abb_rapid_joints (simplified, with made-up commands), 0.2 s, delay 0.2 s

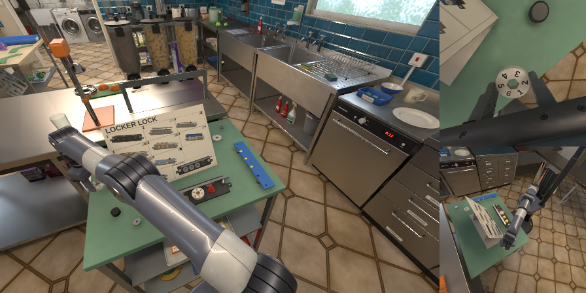R joints -32 74 17 0 89 -27, 634 364 90, 0 0 -100, -86 51 0, 50. Torso joints 521. Base. Camera 18 120 693, 67 -31 -67, -42 -91 0
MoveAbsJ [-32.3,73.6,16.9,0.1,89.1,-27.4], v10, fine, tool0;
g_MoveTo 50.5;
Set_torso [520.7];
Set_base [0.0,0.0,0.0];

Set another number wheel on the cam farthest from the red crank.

MoveAbsJ [-33.0,63.6,35.3,0.0,80.8,-9.1], v400, fine, tool0;
g_MoveTo 40.9;
